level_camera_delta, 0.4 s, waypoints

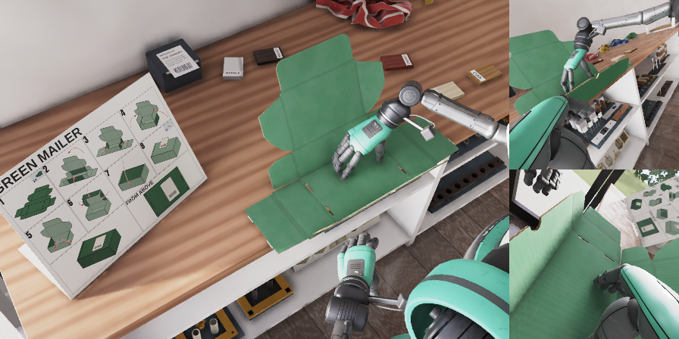R 258 1060 853, -3 100 1, -89 -2 -46, 96, tips 14 -10 124, 21 101 126, 4 100 124, -13 102 121, -27 100 105. L 248 1048 564, 38 86 33, -1 36 -93, 96, tips 15 12 123, 21 -106 124, 4 -107 126, -13 -107 122, -28 -104 102. Base. Camera 1924, -1 78 62, 100 1 0

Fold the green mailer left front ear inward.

R504519499498498496497t501503501i500501500m500500502r500500500l500501500 L464492504484489472495t500493502i500507502m500506500r500505500l500503502 B500500500
